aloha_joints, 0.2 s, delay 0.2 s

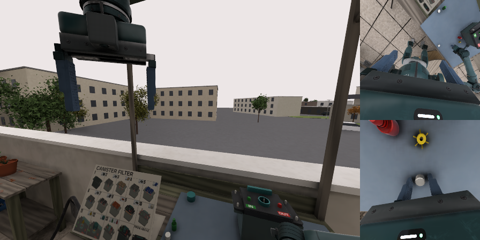R joints 39 89 -72 120 -108 62 55, 296 -403 28, 0 0 -100, -34 -94 0, 39. L joints 165 -3 -134 56 -10 111 -138, 352 20 607, 0 0 -100, 0 -100 0, 110. Torso joints 478. Base. Camera 118 -27 607, 95 -29 -14, -29 -96 0
[2.873, -0.051, -2.345, 0.969, -0.168, 1.940, -2.417, 1.00, 0.683, 1.559, -1.252, 2.096, -1.891, 1.088, 0.960, 0.35, 0.478, 0.000, 0.000, 0.000]

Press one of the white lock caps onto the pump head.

[2.873, -0.051, -2.345, 0.970, -0.168, 1.940, -2.417, 1.00, 0.683, 1.559, -1.252, 2.096, -1.892, 1.088, 0.960, 0.00, 0.478, 0.000, 0.000, 0.000]
